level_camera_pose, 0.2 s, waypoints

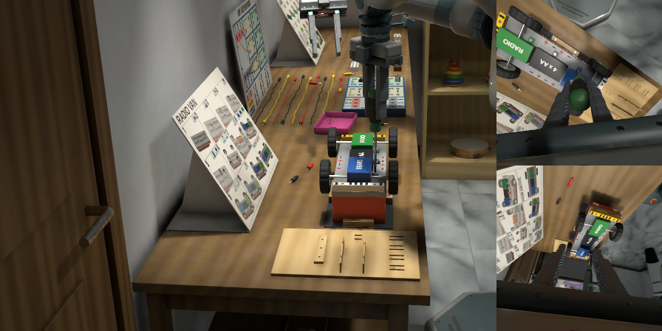R 188 444 1979, -1 75 -66, 100 0 -1, 52. L 264 512 1627, 1 100 0, 51 0 -86, 29. Base. Camera 760, -2 36 93, 100 6 0
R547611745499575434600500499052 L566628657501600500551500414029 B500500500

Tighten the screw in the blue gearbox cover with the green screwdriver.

L566629657500600500551500414019
